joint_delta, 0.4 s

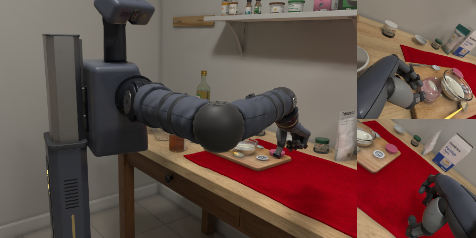R joints -6 92 8 121 89 -48 15, 466 -332 892, 4 15 -99, 94 33 9, 34, tips 16 13 110, 15 81 110, 6 44 74, -10 40 66, -22 39 60. L joints 62 69 -89 118 -7 -13 154, 529 153 825, 19 -88 -43, -98 -22 0, 8, tips 15 -26 124, 20 -49 123, 4 -50 121, -10 -40 66, -21 -39 60. Torso joints 556. Base. Camera -241 -1083 1230, 42 88 -23, 91 -42 2

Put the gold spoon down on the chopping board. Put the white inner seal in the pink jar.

R673406324462462481526499t500500500i500500500m500500500r499500500l500500500 L502500499500503500498499t500500500i500500500m500500501r500500499l500500500 B500500500
